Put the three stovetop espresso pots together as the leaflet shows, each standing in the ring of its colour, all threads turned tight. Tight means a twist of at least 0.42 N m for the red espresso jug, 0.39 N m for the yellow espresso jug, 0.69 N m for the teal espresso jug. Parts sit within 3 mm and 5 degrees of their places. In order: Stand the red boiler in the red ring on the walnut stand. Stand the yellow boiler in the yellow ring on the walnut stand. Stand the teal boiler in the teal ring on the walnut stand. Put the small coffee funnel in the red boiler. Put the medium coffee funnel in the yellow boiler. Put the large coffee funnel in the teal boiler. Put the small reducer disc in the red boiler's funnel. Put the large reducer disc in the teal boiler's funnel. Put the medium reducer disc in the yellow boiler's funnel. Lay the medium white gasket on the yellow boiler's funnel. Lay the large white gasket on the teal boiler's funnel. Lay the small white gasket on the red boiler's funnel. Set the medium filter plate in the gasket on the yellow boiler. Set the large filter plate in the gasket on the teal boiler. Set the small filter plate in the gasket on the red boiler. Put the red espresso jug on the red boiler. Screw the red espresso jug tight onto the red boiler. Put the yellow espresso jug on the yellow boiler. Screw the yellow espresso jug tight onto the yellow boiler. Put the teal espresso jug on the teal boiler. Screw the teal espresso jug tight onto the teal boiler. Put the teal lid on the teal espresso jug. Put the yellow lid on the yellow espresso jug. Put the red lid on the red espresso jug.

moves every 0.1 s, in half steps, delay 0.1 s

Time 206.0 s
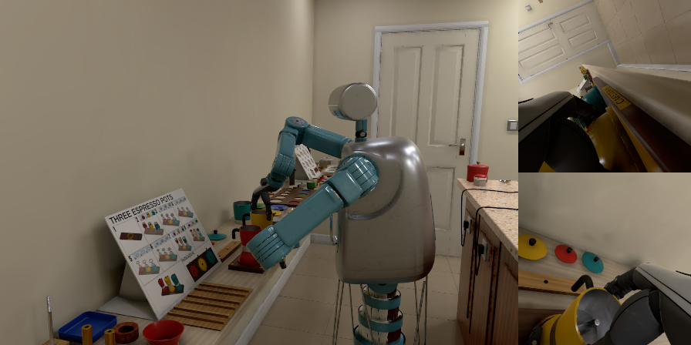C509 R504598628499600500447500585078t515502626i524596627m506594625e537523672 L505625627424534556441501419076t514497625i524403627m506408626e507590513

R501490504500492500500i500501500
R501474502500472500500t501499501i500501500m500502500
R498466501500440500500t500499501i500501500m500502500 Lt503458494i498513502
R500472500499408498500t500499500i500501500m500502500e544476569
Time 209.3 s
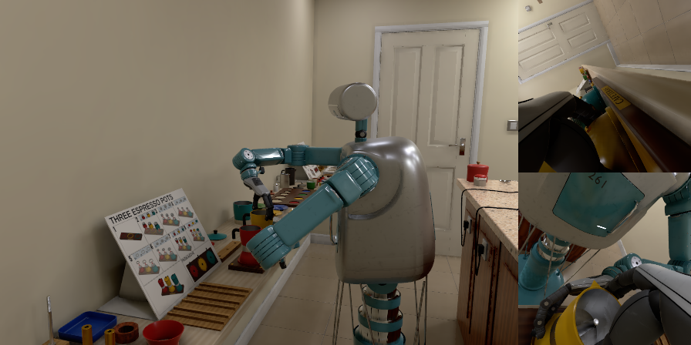C509 R504598629500600500550500413076t515503625i524593626m507594625e543550691 L505625627424534556441500419076t515497625i523403627m505408625e507590513

R499506503501600502500 Lt501458493
R499508503501606502500
R498508501500602500500e547452540
R498506501500588500500e532442522
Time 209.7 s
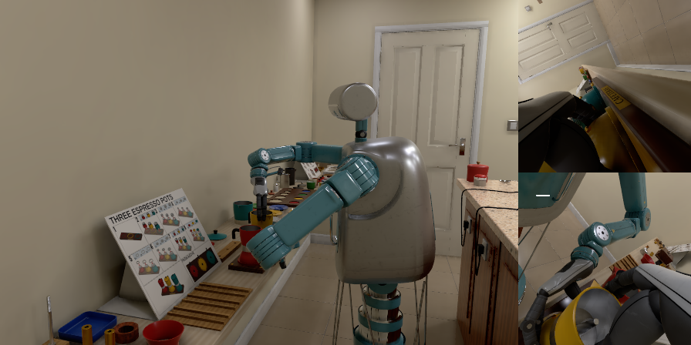C509 R504598629500600500486500401076t515503625i525593626m507594625e554547703 L505625627424534556441500419076t515497625i523403627m505408625e507590513

R499508503500578500500
R499508503500574500500e509460501
R499508503501576497500e498468494
R499508503501578497500
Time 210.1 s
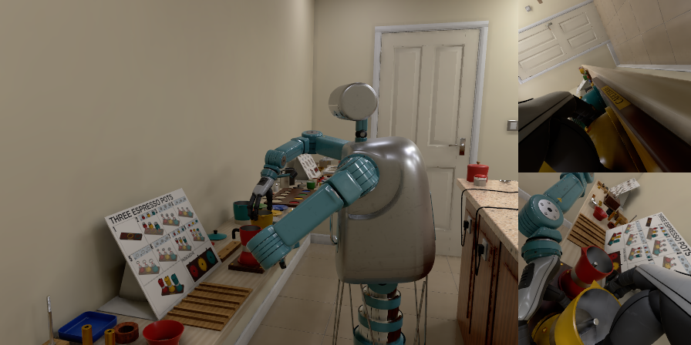C509 R504598628500600500432500427076t515502625i525593626m507594625e559536706 L505625627424534556441500420076t515497625i523403627m505408625e507590513

R499508503500584500500
R499508503500596500500t503539496m499481498 Lt500458493m502522497
R499508503502606499500e438500440
R499510503502610499500e429498422
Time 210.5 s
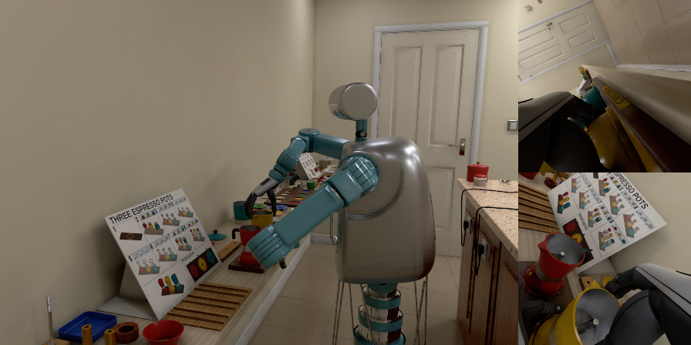C509 R504598628500600500402500480076t515502625i525593626m507594625e554535701 L505625627424534556441500419076t515497625i523403627m505408625e507590513

R497510503502610499500e432500412
R499510503502610499500e439500409
R499510503502600499500e452488411
R499510503502584499500e468484429
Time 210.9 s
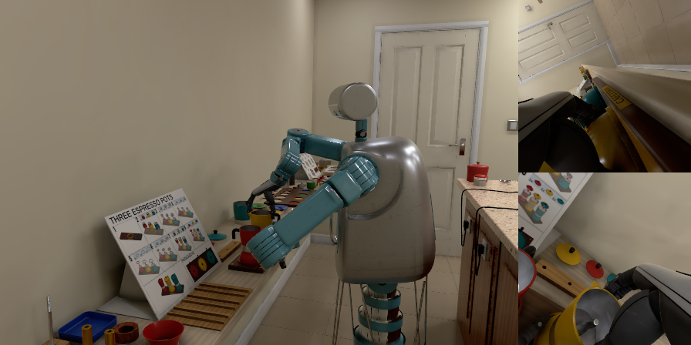C509 R504598628500600499418501557076t516502625i524593626m506593625e540534684 L505625627424534556441500419076t515497625i523403627m506408626e507590513

R499508504503560501500t501522500i499489501m500490500e481482449
R500508506503530501500t500502500i500499500m500499500e492486473
R498498507500502500500t500499500i500501500m500501500
R499482504500480500500t500499500i500502500m500502500
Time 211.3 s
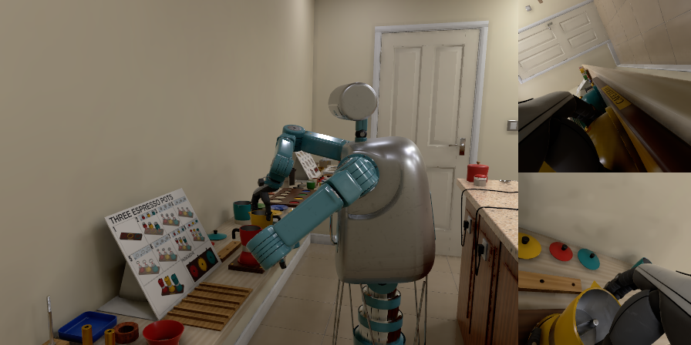C509 R504598628500600500450500586078t516501625i524593626m506594625e536530673 L505625627424534556441500419076t515497625i523403627m506408626e507590513

R498468501500454500500t500499500i500502500m500503500
R500468500500420500500t500499501i500503500m500503500
R500478500500398500500t500494500i500506500m500508500e551480581
R501490502498392501500t499494499m500506500e563494590
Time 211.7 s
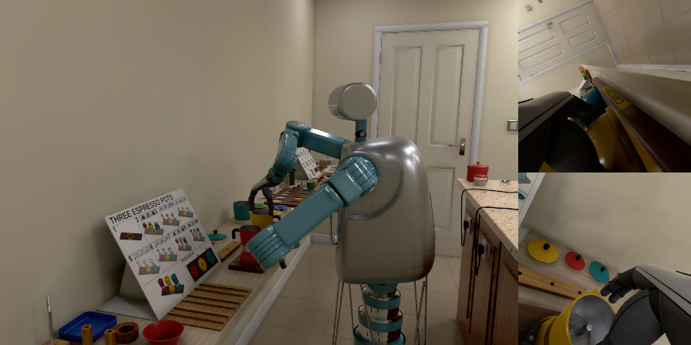C509 R504593628500600500423500564084t516498625i524596626m506597625e540526681 L505625627424534556441500419076t514497625i523403627m506408626e507590513

R500498500498390501500t499495499i499504500e565514591 L499502503
R501500502499388498500
R501500502499394498500e559512563
R501500502497408499500e545498541
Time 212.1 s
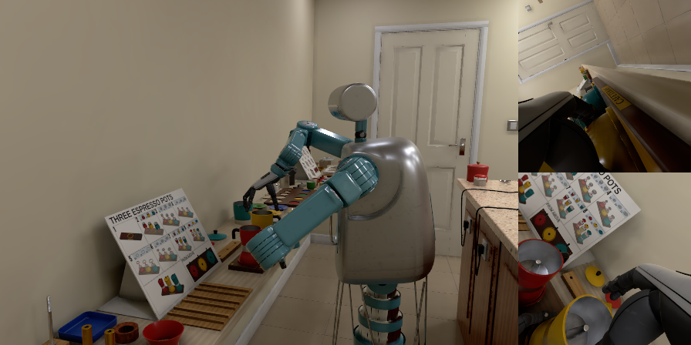C509 R504592628501600501401501488096t515491624i524602626m506603625e553528699 L505625627424534556441500419076t514497625i523403627m506408626e507591513

R500500500497418499500
R498502501498422501500
R496502501498424501500 Lt503458493
R496500501498424501500e490560508
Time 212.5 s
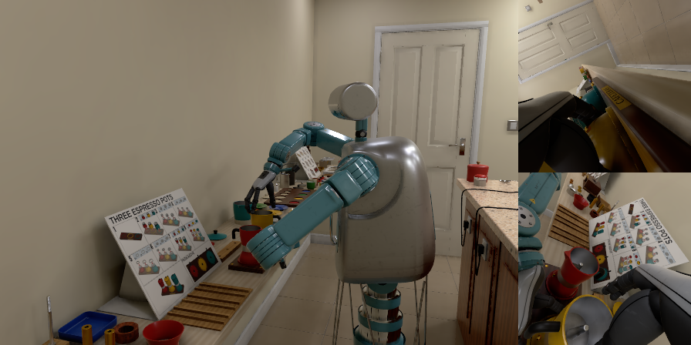C509 R504592628500600501428501430096t515491624i523601626m506603625e560529705 L505625627424534556441500419076t514497625i523403627m506408626e508590513

R498500501498416501500e476590498
R499502503499404498500
R499502503500394500500
R500500500500390500500
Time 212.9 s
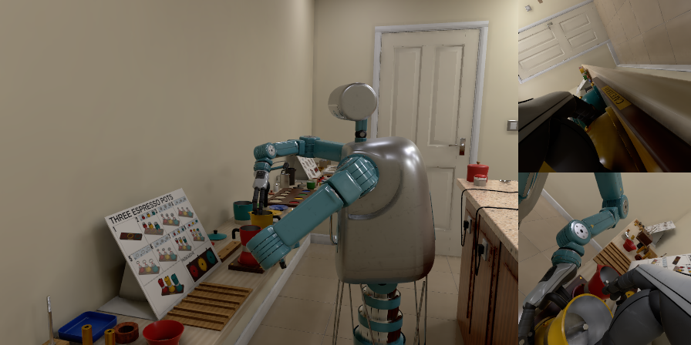C509 R504592629500600500483500401096t515491624i523601626m506603625e555543703 L505625627424534556441500419076t515497625i523403627m506408626e507590513

R500506500500406500500
R499516498502430499500t500501500i501503499m500499500
R498526501503458501500t500507500i501497499m500493500e474506465
R499532503503482501500t500512500i500492499m500488500
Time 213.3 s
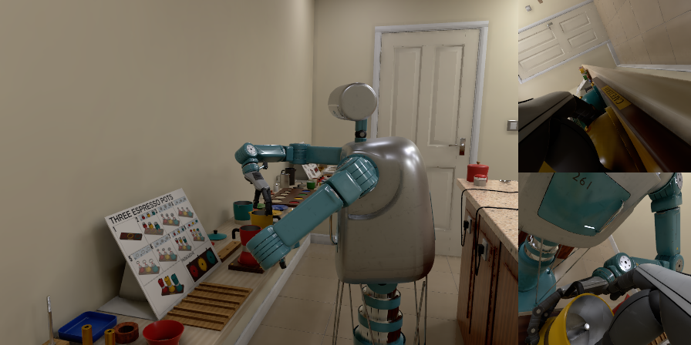C509 R504593629500600499549499413095t515491624i523601626m506602625e544549692 L505625627424534556441500419076t515497625i523403627m506408626e507590513

R501528502t500512500i500491499m500488500
R500518500t500505500i500491500m500499500
Rt501509501i500497501m500496500
Rt501525501i499491502m500489500
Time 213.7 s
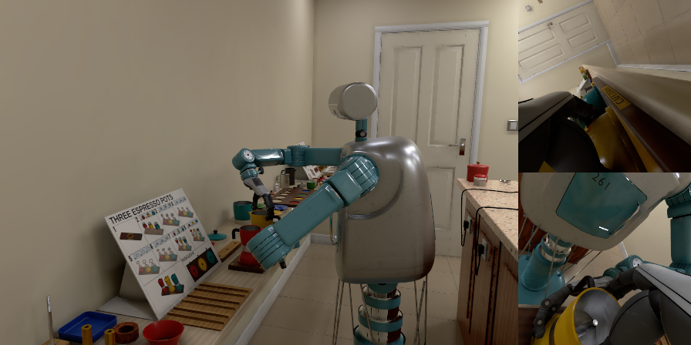C509 R504598628500600500556500417079t515500624i524594625m506594625e543551690 L505625627424534556441500419076t515497625i523403627m506408626e508590513

Rt502539496i499483501m500481498
Rt503541495i498480501m500479498
Rt503541494i498479500m500478497
R501504502500512500500i498479500
R501506502500532500500
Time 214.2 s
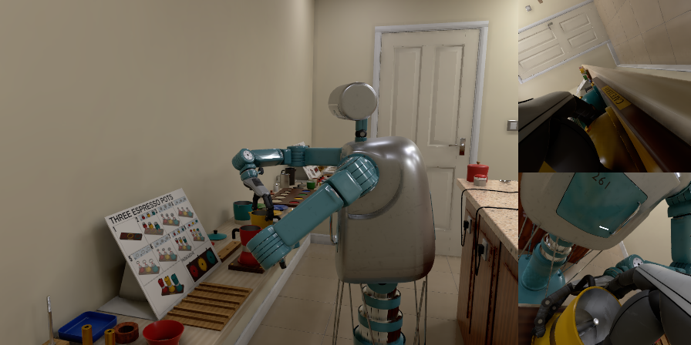C509 R504598628500600500556500417076t515503625i524594626m506594625e542551690 L505625627424534556441500419076t515497625i523403627m506408626e508590513

R501506502500560500500e534496545
R501506502500588500500
R501506502500602500500
R501506502500602500500e552470549
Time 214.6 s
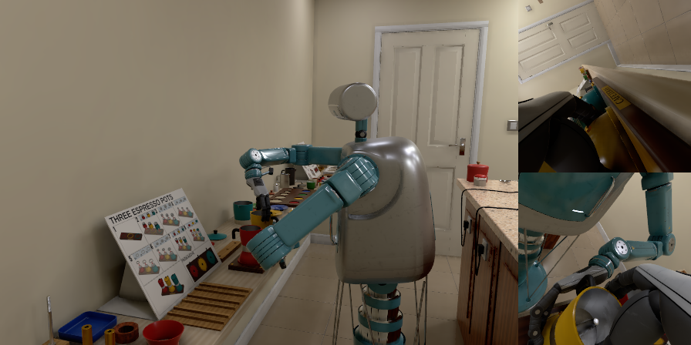C509 R504598629500600500518500402075t515503625i524593626m506594625e549550698 L505625627424534556441500420076t515497625i523403627m506408626e507590513

R500506500500596500500
R500506500500588500500
R501506502500582500500
R501506502500572500500e506502504
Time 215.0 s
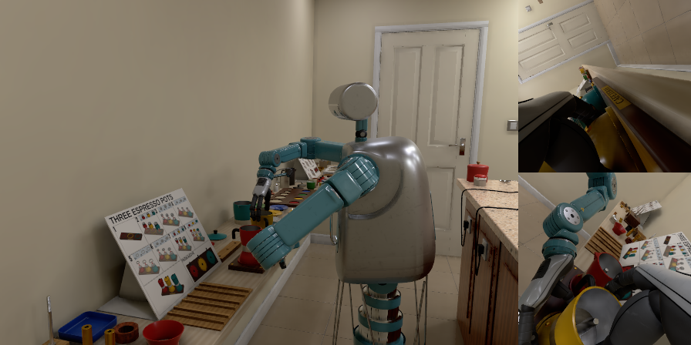C509 R504598628500600501449501414075t515503625i524593626m506593625e558543706 L505625627424534556441500420076t515497625i523403627m506408626e507590513

R499506503500562500500
R498506501500542500500
R498506501500518500500
hold
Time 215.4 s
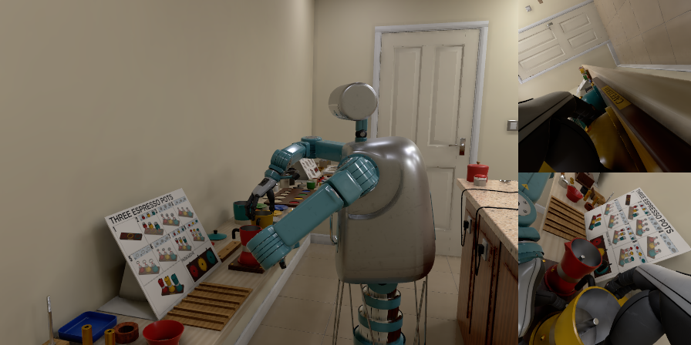C509 R504598628500600500418500443076t515503625i524593626m506593625e559543706 L505625627424534556441500420076t515497625i523403627m506408626e507590513

hold
R498506501500522500500
R500506500500546500500 Lt500458493i499512501
R500508500500574500500
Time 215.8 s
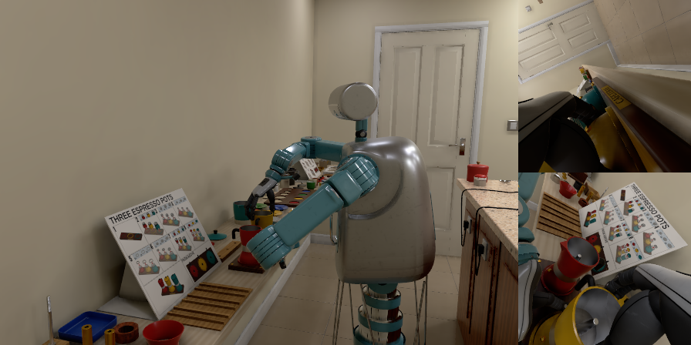C509 R504598628500600500414500449076t515503625i524593626m506593625e558543706 L505625627424534556441500420076t515497625i523403627m506408626e507590513

R500508500500598500500e445504448
R498508501500610500500e431502427
R498510501500612500500e428506414
R498510501502612499500e431486406
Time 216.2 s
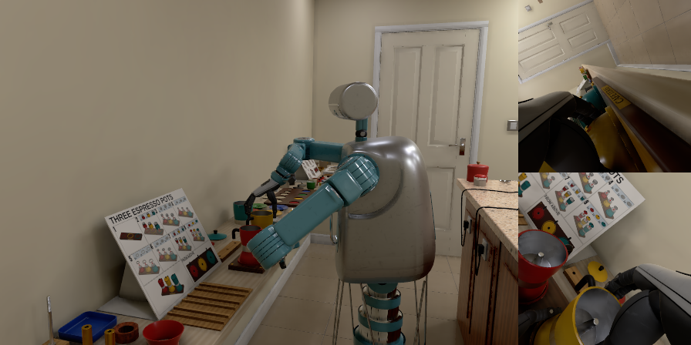C509 R504598628500600500401500512076t515503625i524593626m506593625e548544696 L505625627424534556441500419076t515497625i523404627m506408626e508590513

R498510501502610499500t504541494e443452402
R497510503502610499500e458428396
R498510505502608499500e473428403
R499508504502582499500e485454429
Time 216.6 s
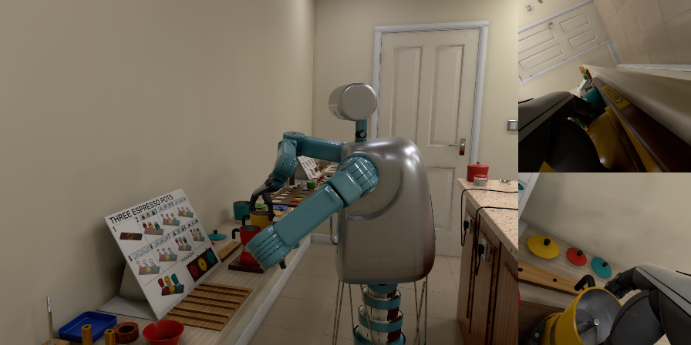C509 R504599628500600500440500580075t513503624i525593626m507593625e536535676 L505625627424533556441500420076t515497625i523404627m506408626e507590513

R499508504500552500500t511541495e491486465
R500508506500528500500t516541495i495480500m497477497e495502487
R502508506t519540495e497504491
Rt521541495
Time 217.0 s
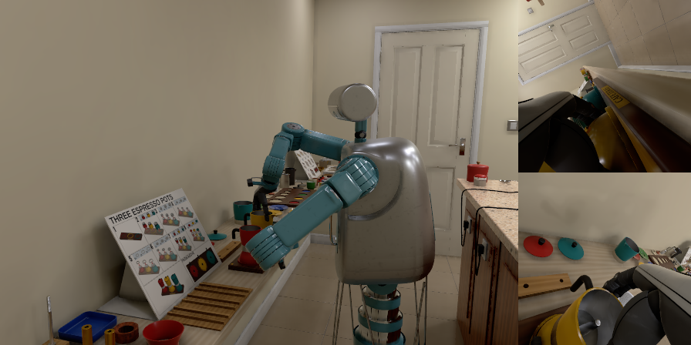C509 R503598628500600500476500597074t505504623i527592626m509594625e534528667 L505625627425533557439501420076t514497625i523404627m506408625e507590513

hold
R501510504499506498500t522541494i494480500 Lt503458493m500523497
R501506504500496500500
R501504504500486500500t515532498i496485501m498482499
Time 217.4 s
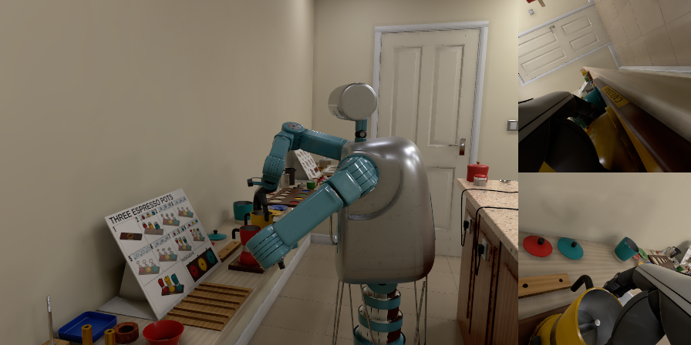C509 R504599628500600500475500597075t508503624i526592626m508594625e534528667 L505625627426533558439501421076t514497625i523404627m507408625e507590513

R499504504500488500500t503511501i499494501m499494500
R499504504500496500500t495500499i501500500m501501500
Rt494499499i501500500m501502500
Rt496500500i501501500m501502500
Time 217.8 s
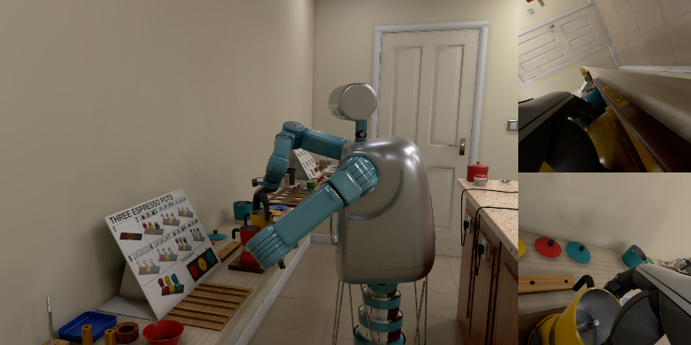C509 R504598628500600500464500593078t511501624i525593626m507594625e535527669 L505625627425533557439501420076t514497625i523404627m506408625e507590513

R499502503500502500500t498499500i501502500m501503500
Rt500494500i500506500m500505500
Rt505491500i499509499m499508500
Rt507492500i498506500m498505500
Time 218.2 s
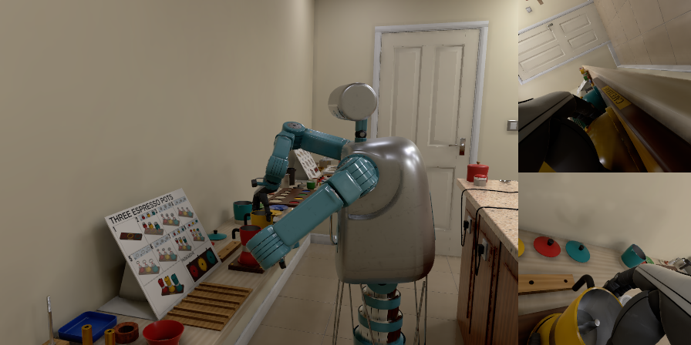C509 R504599628500600500465500594084t507498623i526597626m508598625e535527669 L505625627425534556440500420076t514497625i523404627m506408625e507590513

Rt506497500i498502500 Lt503457493
R500498500m499500500 L500502500498494501500
R500492500 L499502498500486500500
R499484503 L499500498500484500500t501478499i500506501m500512499
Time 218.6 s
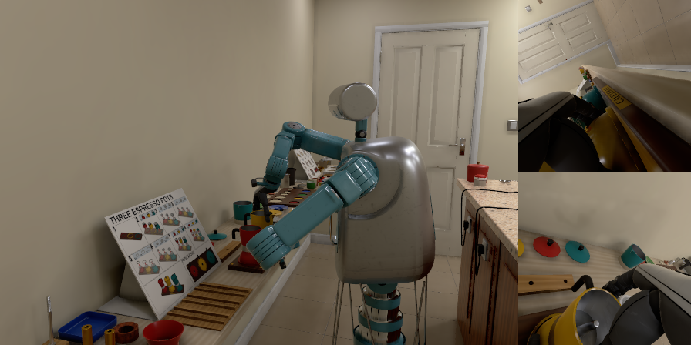C509 R504599628500600500465500594096t514491624i524602625m507603625e535527669 L505625627424534555441500419076t515497625i523404626m506408625e507590514

R499478503t501500501 Lt499500500i500501500m500501500
R498480501 Lt499501500i500499500m500499500
L499500498t499502500m500499500
Lt499501500i500499500m500499500
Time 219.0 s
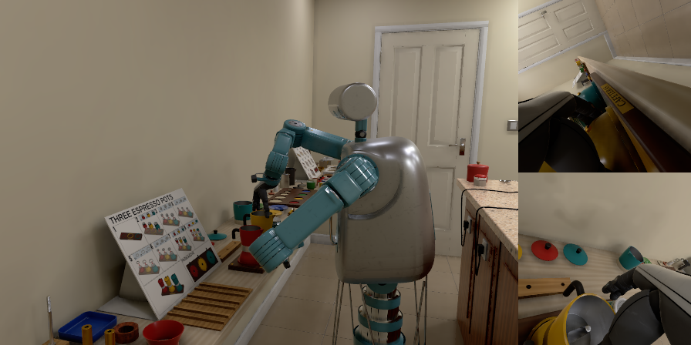C509 R504595629500600500465500594096t515491624i524602625m506603625e536525670 L505625626420534550447501415080t515499625i523402626m506406625e509593515

R501500502 Lt499502500i500498500m500498500
Lt500510499i500495499m500491500
R500500500 Lt501513498i500495498m501486500
Li500496499m500490500
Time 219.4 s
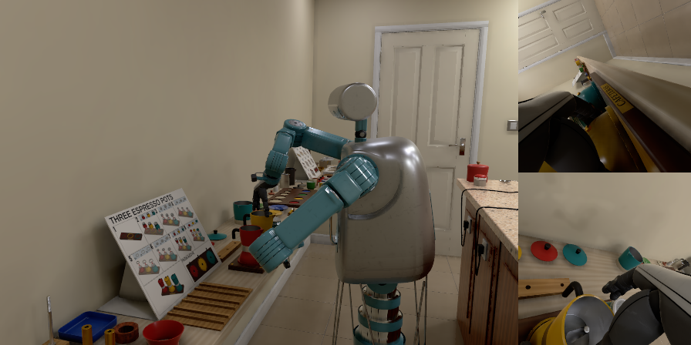C509 R504594629500600500465500594096t515491624i524602625m506603625e536525670 L505625626420534550447500415087t514503625i524399626m506402625e509593514

Lt501504499m500496500
Lt500501500i500497499m500501500
R500498500t500498499i500502499m500502500 L502498499
R500482500t500496499i500503499m500504500 L514494491500502500500
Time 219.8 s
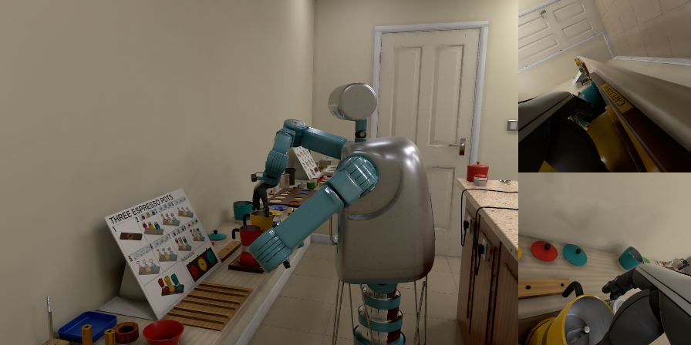C509 R504594629500600500465500594096t515492624i524602625m506603625e536525670 L505625626420534550447500415096t515512623i524395625m506393625e509593514

R498466507500498500500m500503500e513466500 L529488481500506500500
R491470544500488500500i500504499e531452533 L550478469500516500500
R482486585500476500500e544472573 L568472464498526501500
R477502613500470500500e555498603 L573482503498528501500
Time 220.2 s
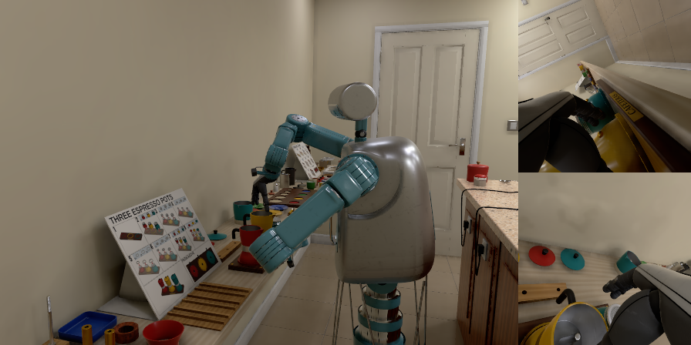C509 R502589635500600500459500591096t515488623i524605625m507606625e542518678 L513621621425534556440500420096t515512623i524394624m506394625e509589508

R476512622500468500500e564514611 L571492553500524500500
R477518623500466500500e571526606 L559496591500514500500
R477518623500466500500 L544498609
R474518622500466500500 L517502617500490500500e509524631
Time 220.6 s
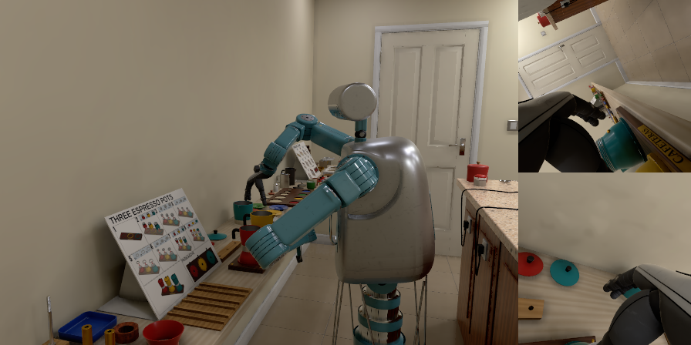C509 R498591658500600500441500580096t515488623i524606624m506606625e553521695 L526619631433534566430500429096t515512623i524394624m506394625e506591520

R474518622500466500500 L489504615500480500500
R476518622501466502500 L465512591499480498500
R476518622501466502500e570528547 L450522561499484498500t500498501i500502501m500502500
R474518622500466500500e557524534 L450522538502490499500t500496501i500505501m500505500
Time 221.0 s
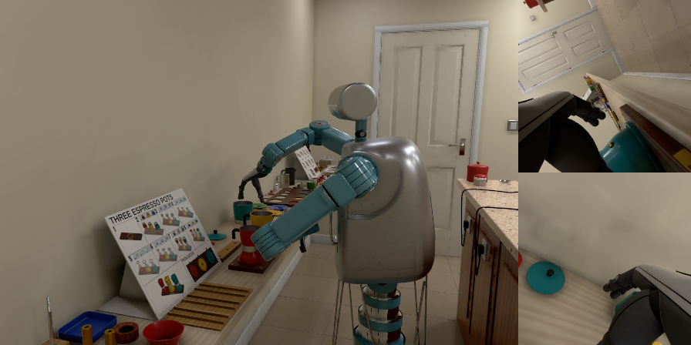C509 R493595685501600500422500563096t515488623i524606624m506606625e570528711 L525621654426534559438499422096t515512623i524394624m506394625e510596545

R473516623500468500500e543524525 L458518526t500496501
R474518622501468502500e531526516 L476512515t500494501i500506500m500505500
R474516622501466502500e514524510 L489504506t500494500i500505500m500505500
R475516618501466502500 L498500501t500499500i500505500m500505500
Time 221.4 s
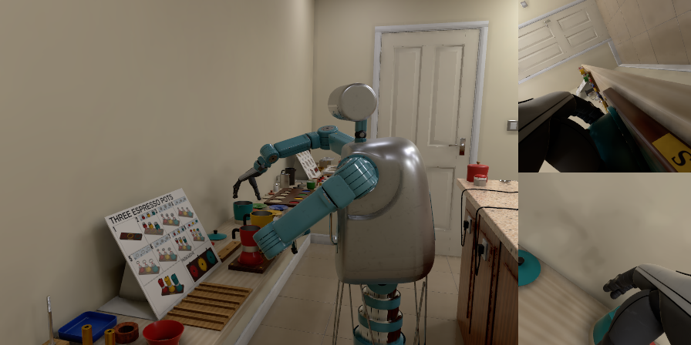C509 R488599711501600500409501542096t515488623i524606624m506606625e580534716 L517625660424534555441500419093t515508624i523400625m506399625e511596549

R477522611501470502500 L496502501i501500500m500505500
R482524583501478502500 Lm500505500
R489524551503484501500 Lt500482502i500507501m500505500
R494516524 Lt501466502i499516502m500512500
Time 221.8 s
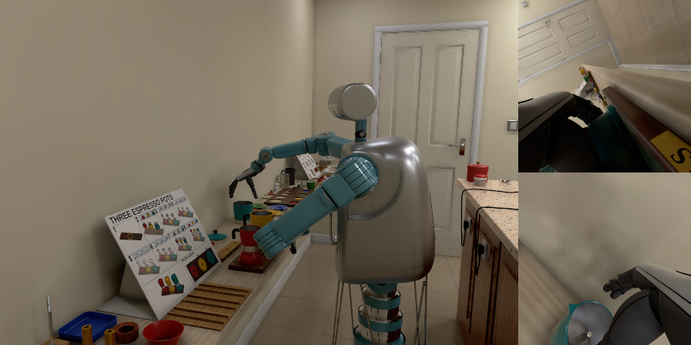C509 R484603734500600499402500521096t515488623i524606624m506606625e577541716 L516625661424534556441500419091t515509624i524401625m506404625e512596549

Lt502453498i498523502m500519499
Li498523501
Lm500520498
Li498524501
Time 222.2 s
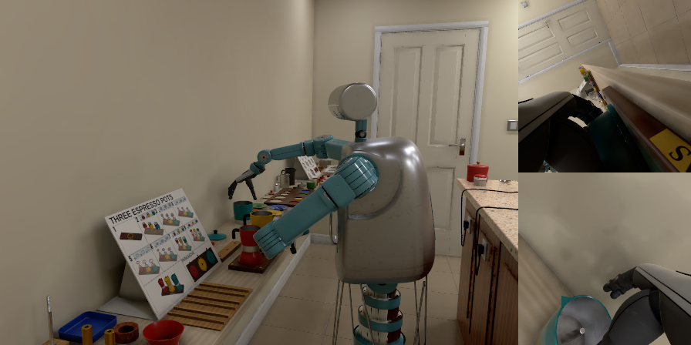C509 R483605737500600500402500518096t515488623i524606624m506606625e575543716 L516625661424534556441500419086t515504624i524402625m506404625e511596549

R503510501
R504520501498500501500
R504526501
R503528501
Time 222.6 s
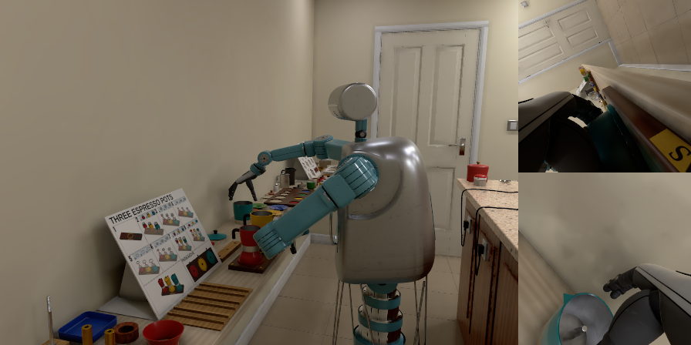C509 R483607737500600500402500518096t515488623i524606624m506606625e575544716 L516625661424534556441500419086t515504625i524402625m506404625e511596549

R501526502
R498524501t500502501i500495501m500498500
R499516498t500508501i500490501m500492500
R500508500t500511501i500488500m500488500
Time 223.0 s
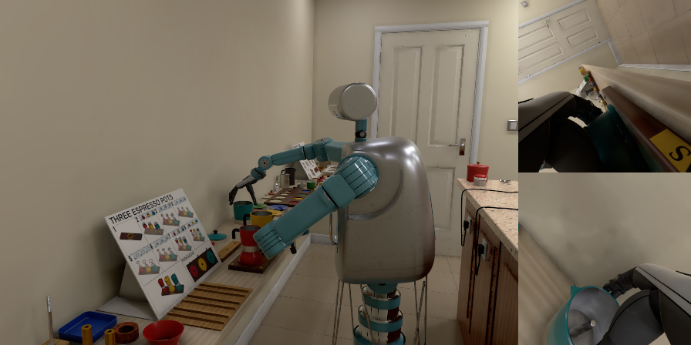C509 R484613737500600500402500518096t515488623i524604625m506606625e575547716 L516625661424534556441500419086t515504625i524402625m506404625e511596549

Rt500509502i500498501m500499501
Rt501518505i499494502m500496501
Rt501533506i499486503m500488501
Rt501542503i498477503m500480500
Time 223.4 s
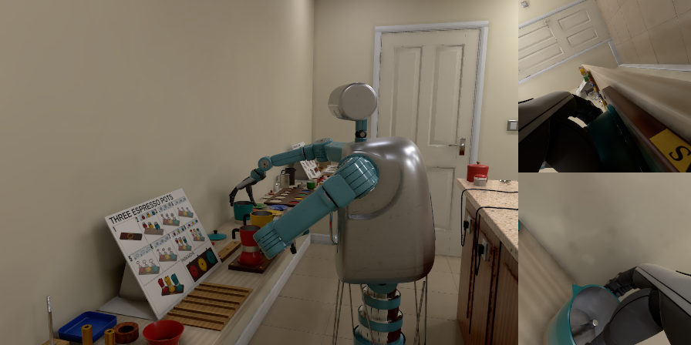C509 R484613737500600500402500518095t515491623i524601625m506601626e574547716 L516625661424534556441500419086t515504625i524402625m506404625e511596549

Ri498477503
Rt501540501i498475502m500480499
R498502501
R500486500
R501466497499498498500
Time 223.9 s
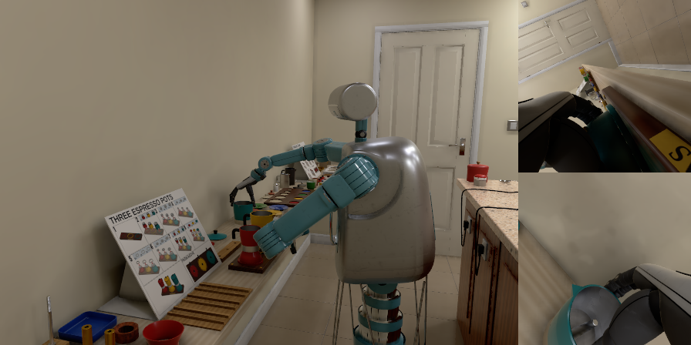C509 R484613737500600500402500518089t515495625i524599625m506599626e575547716 L516625661424534556441500419086t515504625i524402625m506404625e511596549

R510442475500478500500e522472507
R521430447500454500500
R531438429500438500500
R536456419500428500500
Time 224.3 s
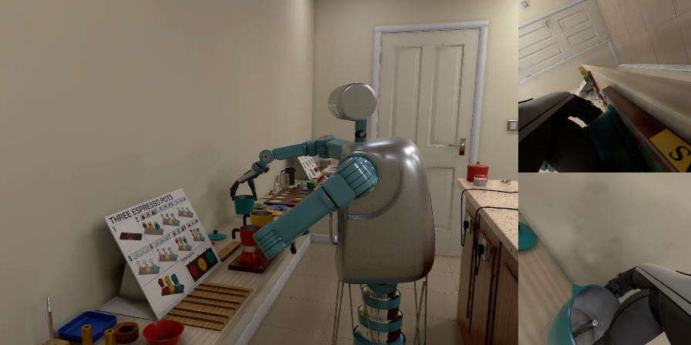C509 R486603731500600500400500501089t515495625i524599625m506599626e579542717 L516625661424534556441500419086t515504625i524402625m506404625e511596549

R537466414500422500500
R538470412498422501500e505500502
R538472412497422499500e495494498
R538472412499422498500e490496495
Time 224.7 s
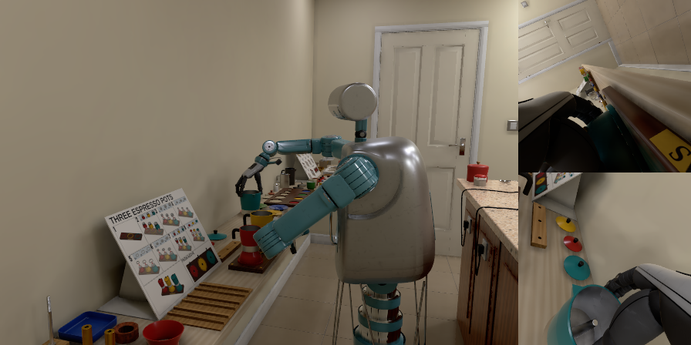C509 R494595713500600500414500449089t515495625i524599625m506599626e583542719 L516625661424534556441500419086t515504625i524402625m506404625e511596549

R538472412500422500500e481496494
R536474412499424498500e475490490
R536472412499424498500
R538472412497422499500
